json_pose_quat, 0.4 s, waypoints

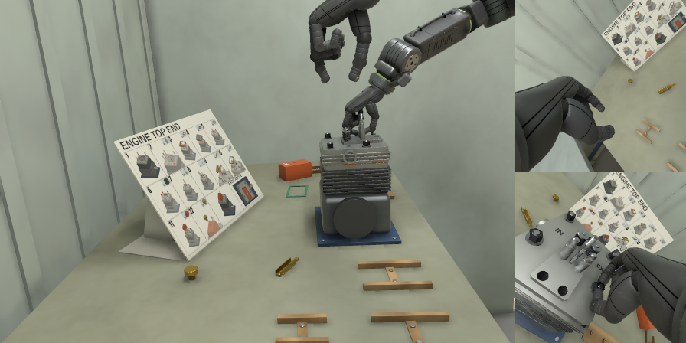R 540 -209 948, 0 0 -100, 93 36 0, 3, tips 14 29 90, 15 50 92, 6 38 53, -9 35 47, -18 35 43. L 453 270 1136, 0 0 -100, -100 0 0, 14, tips 12 -21 104, 13 -59 106, 5 -37 62, -8 -33 55, -18 -33 50. Base. Camera 288 856 1184, 43 -86 -27, -90 -43 -8
{"right": {"position": [0.540, -0.209, 0.948], "rotation": [0.001, -0.568, -0.823, 0.001], "gripper": 0.003, "thumb": [0.014, 0.029, 0.090], "index": [0.015, 0.050, 0.092], "middle": [0.006, 0.038, 0.053], "ring": [-0.009, 0.035, 0.047], "little": [-0.018, 0.035, 0.043]}, "left": {"position": [0.453, 0.270, 1.136], "rotation": [0.002, -0.708, 0.706, 0.000], "gripper": 0.014, "thumb": [0.012, -0.021, 0.104], "index": [0.013, -0.059, 0.106], "middle": [0.005, -0.037, 0.062], "ring": [-0.008, -0.033, 0.055], "little": [-0.018, -0.033, 0.050]}, "base": [0.000, 0.000, 0.000]}

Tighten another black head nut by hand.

{"right": {"position": [0.541, -0.212, 0.948], "rotation": [0.001, -0.702, -0.712, -0.001], "gripper": 0.000, "thumb": [0.019, 0.055, 0.071], "index": [0.022, 0.024, 0.069], "ring": [-0.008, 0.035, 0.048], "little": [-0.018, 0.034, 0.043]}, "left": {"position": [0.453, 0.269, 1.136], "rotation": [-0.001, -0.706, 0.709, 0.001], "index": [0.012, -0.059, 0.105], "middle": [0.005, -0.037, 0.063], "little": [-0.018, -0.033, 0.049]}, "base": [0.000, 0.000, -0.001]}
